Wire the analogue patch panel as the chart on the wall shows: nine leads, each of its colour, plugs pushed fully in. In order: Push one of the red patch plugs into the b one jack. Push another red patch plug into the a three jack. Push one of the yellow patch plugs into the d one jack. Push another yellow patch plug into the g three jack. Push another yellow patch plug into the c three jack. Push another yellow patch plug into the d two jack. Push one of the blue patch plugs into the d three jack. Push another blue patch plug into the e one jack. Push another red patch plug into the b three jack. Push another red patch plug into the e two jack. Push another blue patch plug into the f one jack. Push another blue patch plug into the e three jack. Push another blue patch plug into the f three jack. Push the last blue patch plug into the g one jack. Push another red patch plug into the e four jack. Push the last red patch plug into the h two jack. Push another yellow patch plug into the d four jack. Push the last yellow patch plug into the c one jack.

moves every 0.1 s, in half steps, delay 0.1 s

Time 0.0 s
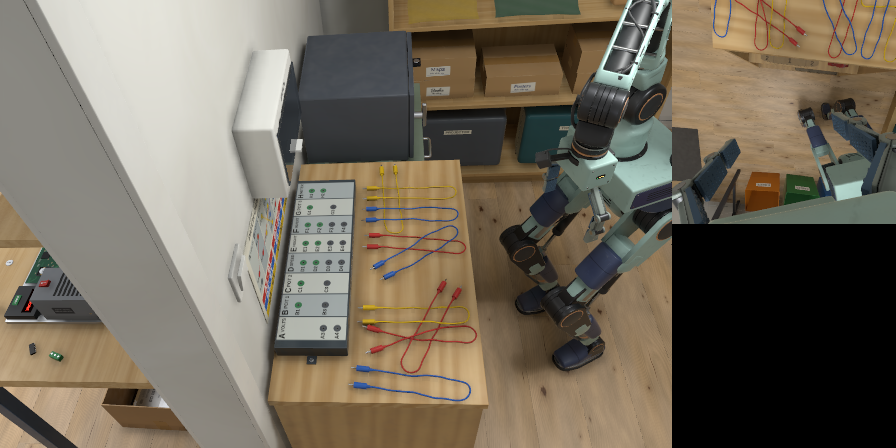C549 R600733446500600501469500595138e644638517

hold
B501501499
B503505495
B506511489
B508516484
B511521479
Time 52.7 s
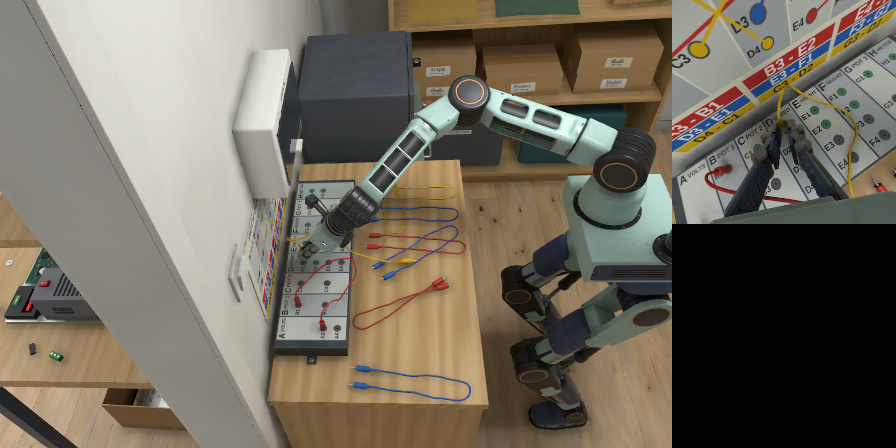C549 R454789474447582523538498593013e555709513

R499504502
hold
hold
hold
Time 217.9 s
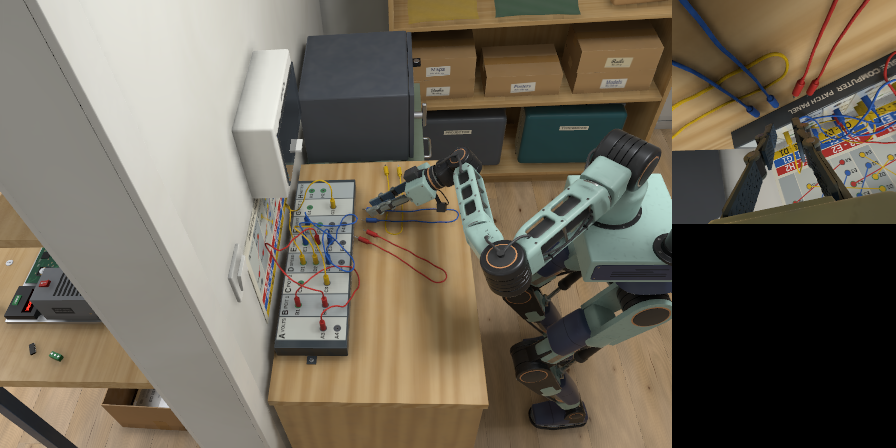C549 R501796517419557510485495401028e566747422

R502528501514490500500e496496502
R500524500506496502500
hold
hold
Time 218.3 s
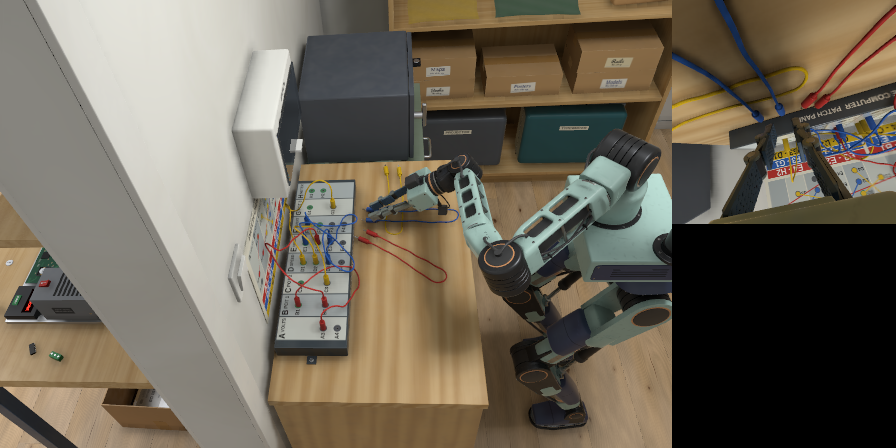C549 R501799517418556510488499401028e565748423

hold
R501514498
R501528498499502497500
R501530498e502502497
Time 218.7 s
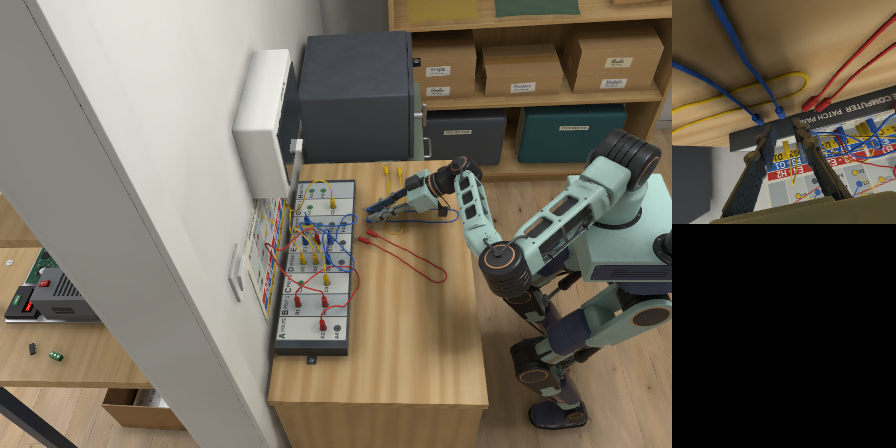C549 R501802517419557510487499401028e566749423

R498524499e496494502
R500516500e493484500
Re491480503
hold
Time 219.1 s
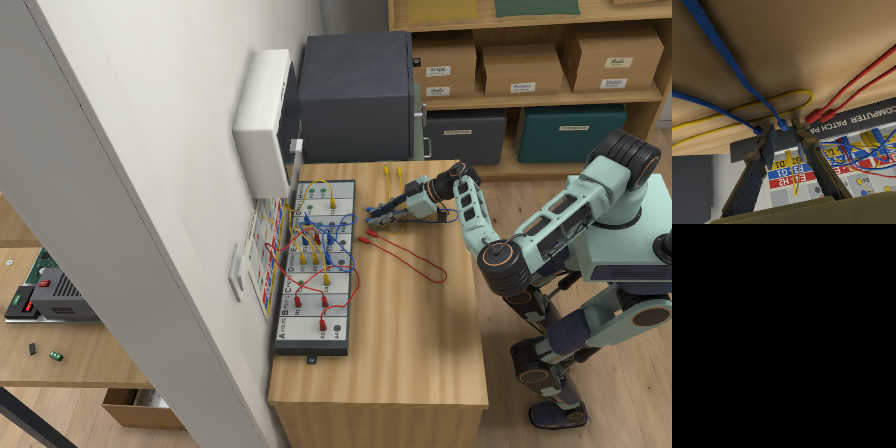C549 R501806517419557511487499401028e565746423

R500500500
hold
R500500500500500500472
hold
hold
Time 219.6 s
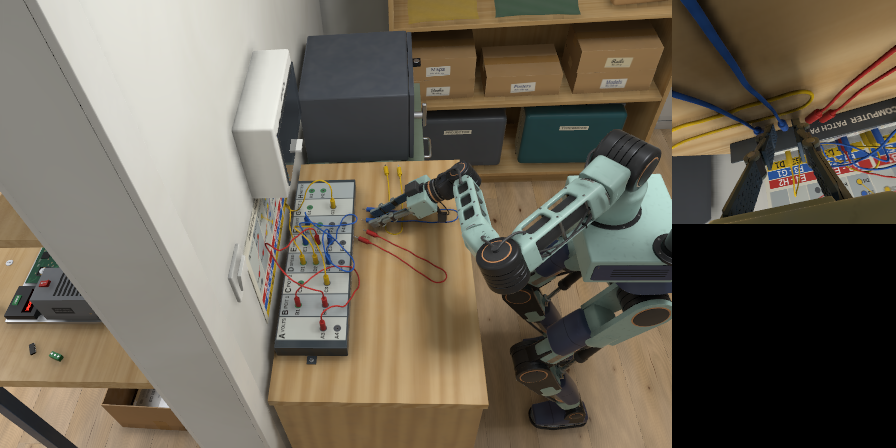C549 R501806517419557511487499401024e564746424

hold
hold
hold
hold
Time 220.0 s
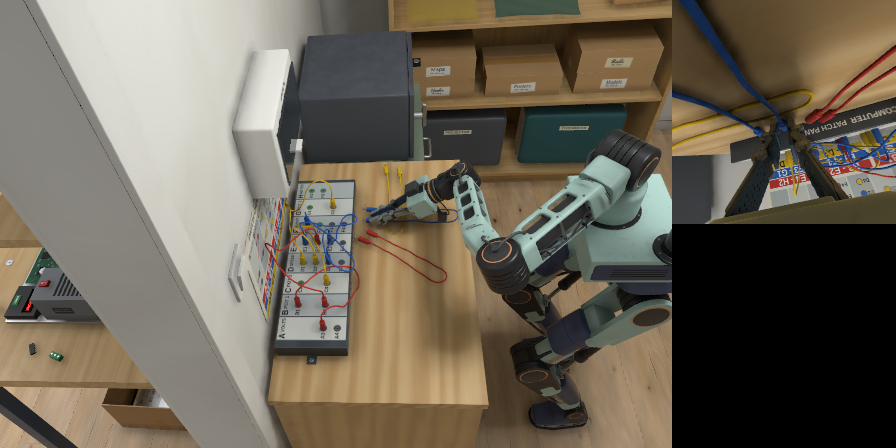C549 R501806517419557511487499401013e564746424

hold
R504478501
R510458499496502499500
R521454497479510499500
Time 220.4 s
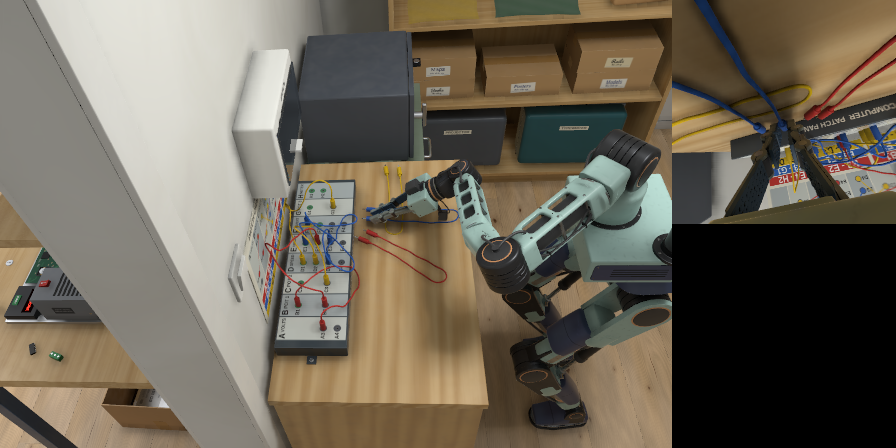C549 R503800516419558510485496401013e564743423

R530460498462520496500
R535466497451524494500
R538470496447526494500
R535472497446528491500
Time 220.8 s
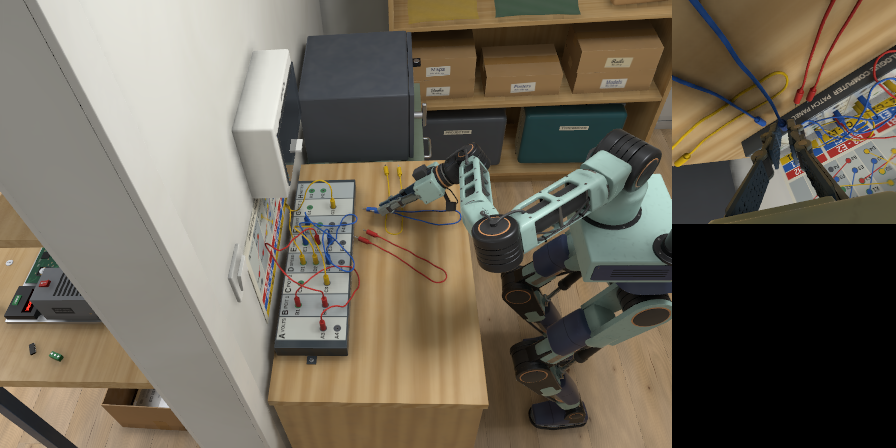C549 R510794516422562504469468411013e559725428

R532472495447530489500
R525472495448530488500
R519472493448530488500e496422536
R510472495449532486500e503424533
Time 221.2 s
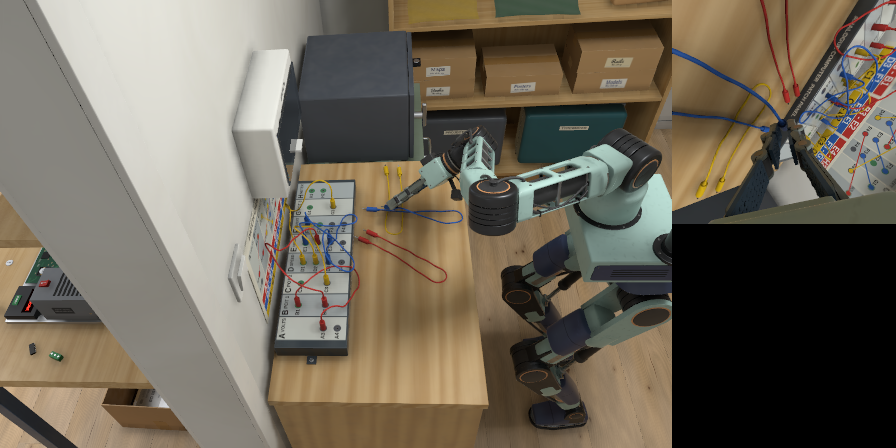C549 R516787514427568495446438443013e557707436

R503470495450532484500e506430530
R493470496450534484500
R486470496453534484500
R474470495454536482500
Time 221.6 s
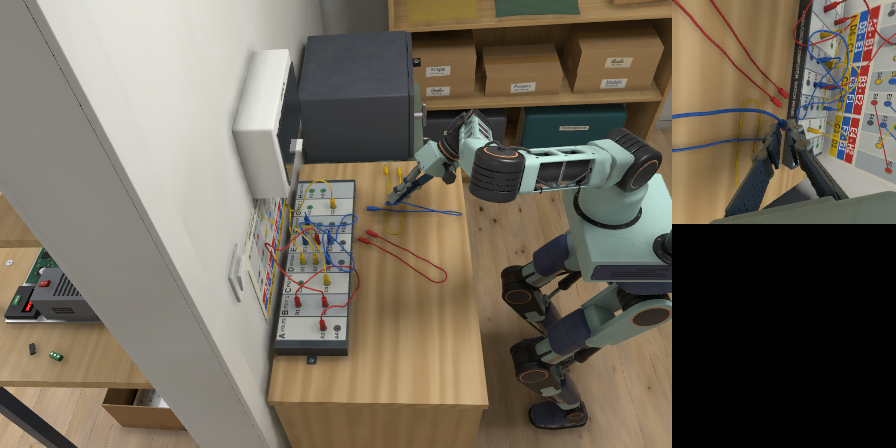C549 R514781513433573487429432484013e559692442

R467470495455536480500e513456520
R457470496457536479500e510466521
R449470498457536479500e506472523
R440470497458538480500e502480525
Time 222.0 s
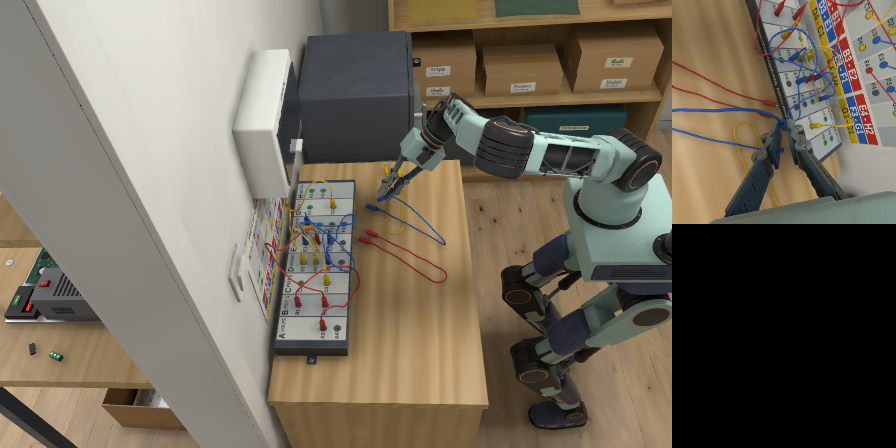C549 R506775513439577480421443520013e561684447

R433470497459540478500e497488527
R426472497460540477500e491496532
R423474497460540477500e486506536
R422476499463540476500e481514540
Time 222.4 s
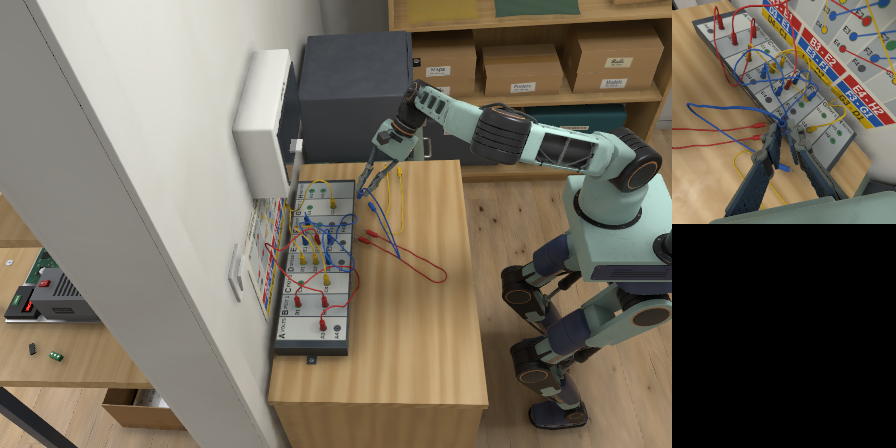C549 R490769512447580474424468557012e560683454

R427480498466536475500e480518542
R435486498471532479500e480520542
R447494501475528484500e481524536
R460504500485520490500e485520526
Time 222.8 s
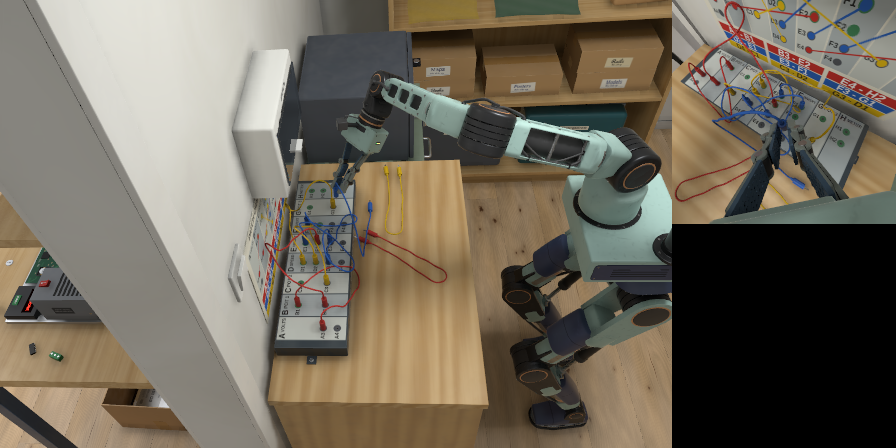C549 R476766512453582468437495578012e555688463

R471512500492510495500e489518517
R484508499
R496504499499502502500
R500500500
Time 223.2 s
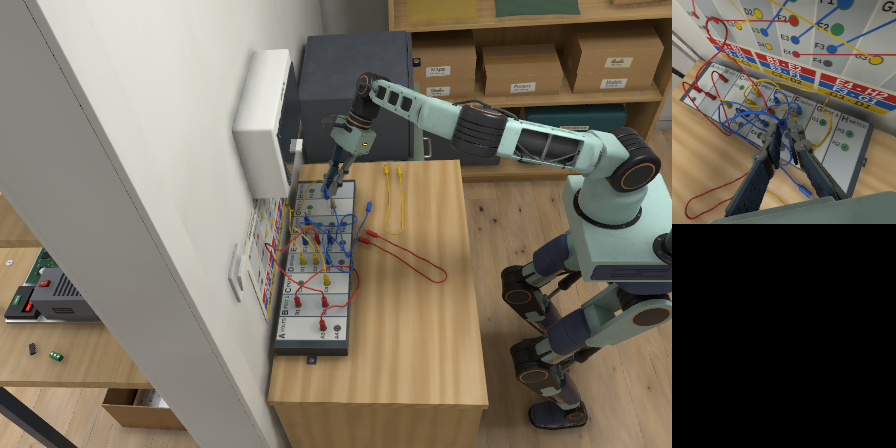C549 R472768512453582467441499581012e554690465

hold
hold
R500504500
R498510499
R498526499
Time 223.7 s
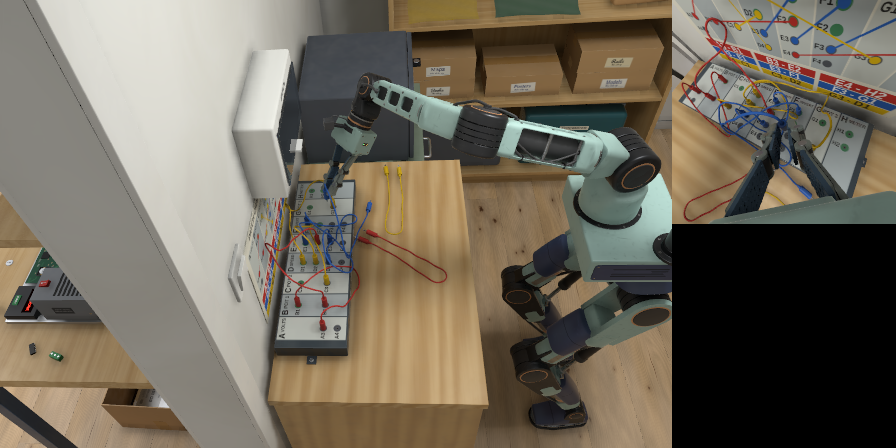C549 R472769512453582467441499581012e554691465

R500542500
R502552501
R500556500
R500558500
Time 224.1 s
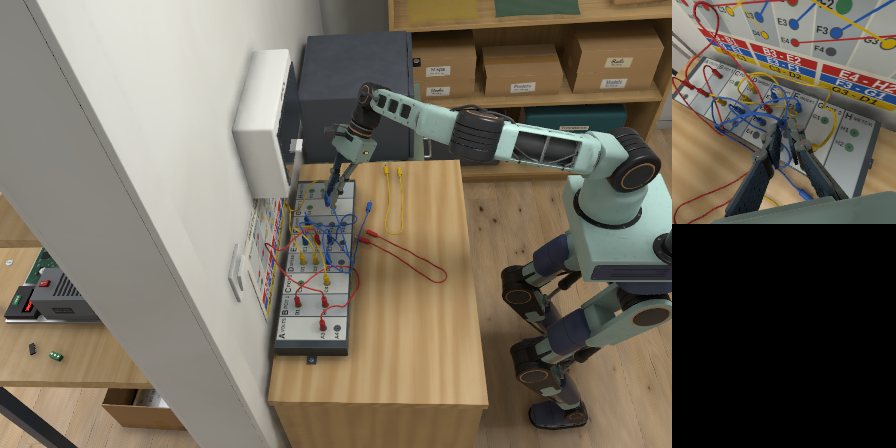C549 R472779512453582467441499581012e552695466

R500554500
R501540498e491526499
R502524497
R504510493
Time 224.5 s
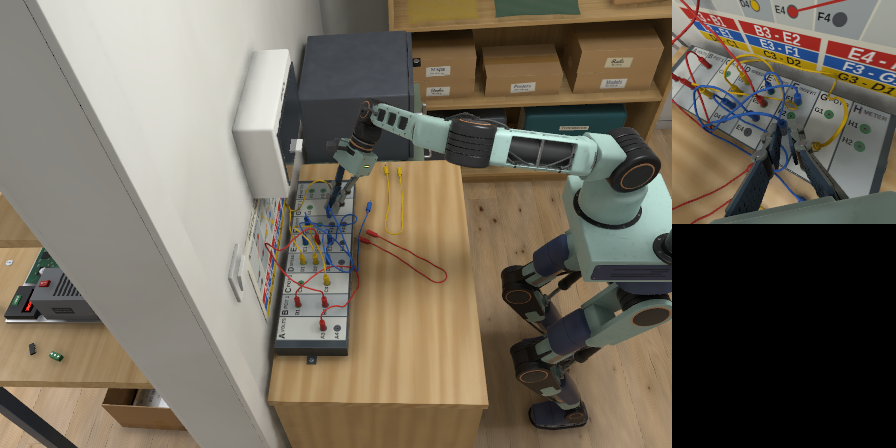C549 R472788512453582467441499581012e550700466

R506502494
R505498496
hold
R500500500499500497500
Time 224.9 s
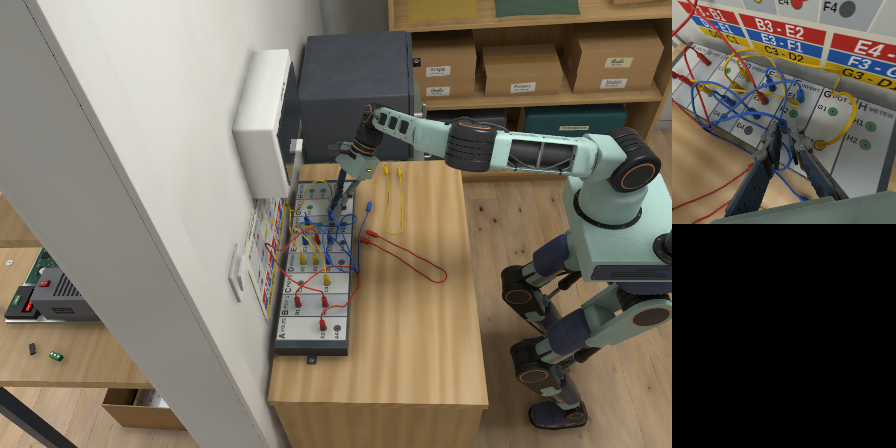C549 R473788511453582467441499581012e550700465

hold
R500500500500500500500
hold
hold
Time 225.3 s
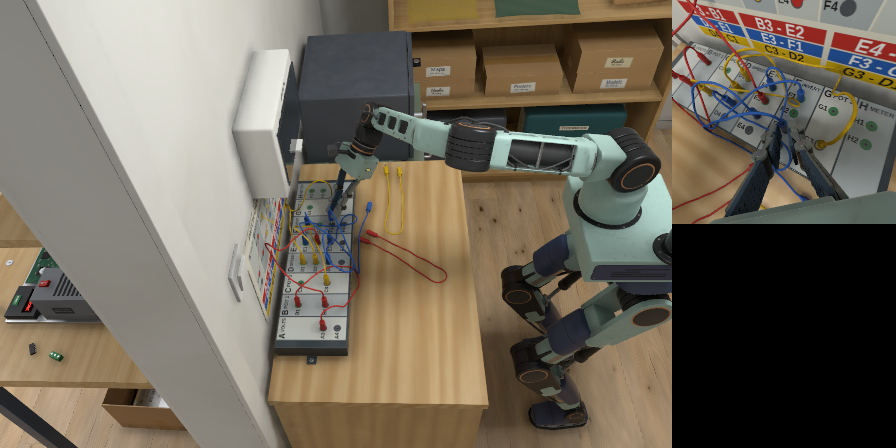C549 R473788511454582467441500581012e550700465

R498502499
R498504499
R500508500
R500508500499500502500
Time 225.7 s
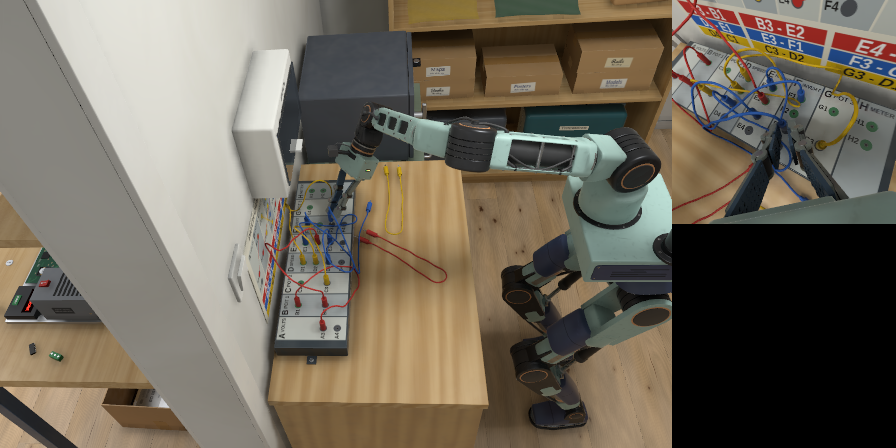C549 R472789511454582467441500581012e550700465

R500512500
R502516501500500500500
R502520501
R503526502501500498500
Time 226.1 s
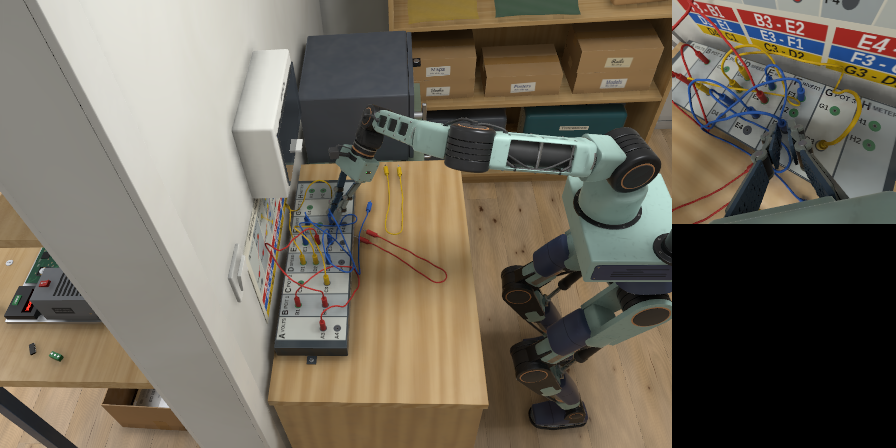C549 R473792511453582466441499581013e550701466

R503528502
R505530503
R503530502503500495500
R503520502
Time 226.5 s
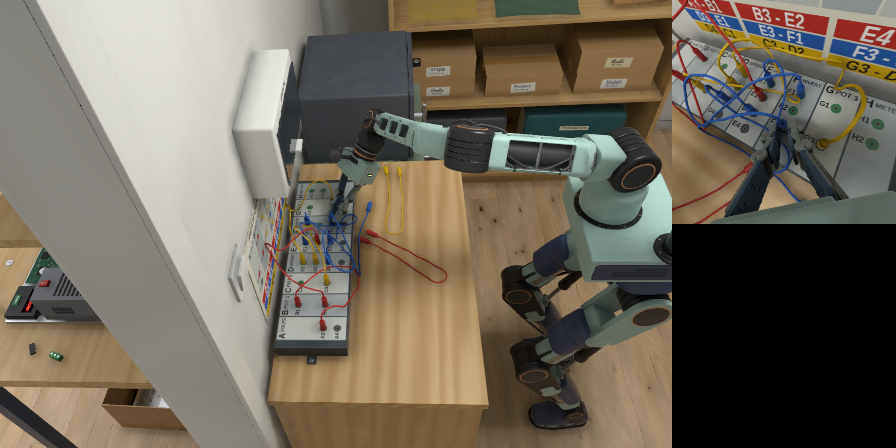C549 R473794511452581466441499581013e549702467

R502512501
R500504500
R500502500
R500502500501500498500
